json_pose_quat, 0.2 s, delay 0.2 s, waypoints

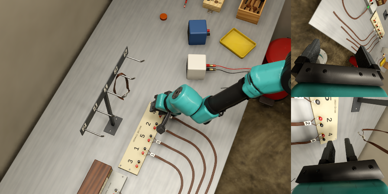R 601 -579 120, 46 -29 -84, 83 -20 53, 28. L 552 -5 188, 42 -42 -81, -10 -90 42, 94. Camera 681 45 1439, -3 -46 -89, -99 12 -3
{"right": {"position": [0.601, -0.579, 0.120], "rotation": [0.267, 0.768, 0.573, 0.103], "gripper": 0.028}, "left": {"position": [0.552, -0.005, 0.188], "rotation": [0.219, 0.950, -0.001, 0.222], "gripper": 0.094}}

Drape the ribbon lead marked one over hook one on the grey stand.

{"right": {"position": [0.613, -0.513, 0.097], "rotation": [0.294, 0.568, 0.768, 0.020]}, "left": {"position": [0.552, -0.004, 0.188]}}
